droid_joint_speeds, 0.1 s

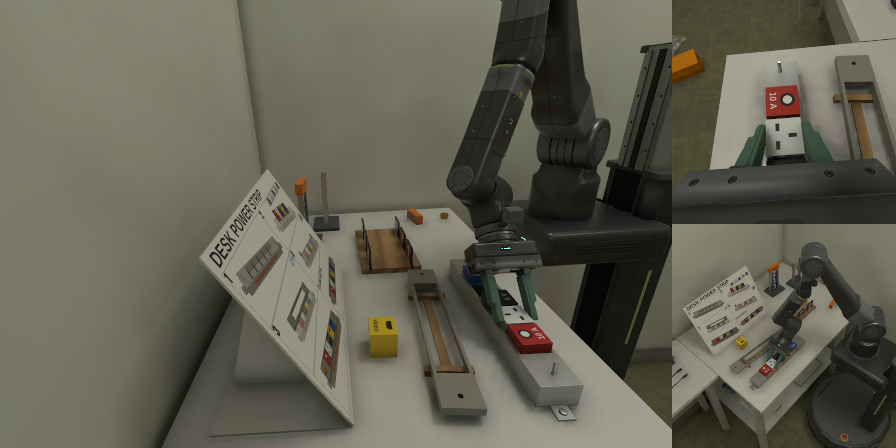R joints -34 48 103 91 34 43, 360 356 56, 1 68 -73, 100 -2 0, 44. Torso joints 488. Base. Camera 651 807 418, -1 -93 -37, -100 3 -6

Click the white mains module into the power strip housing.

[0.01, 0.01, 0.00, 0.01, 0.03, 0.00, 0.42, 0.002, 0.000, 0.000, 0.00]
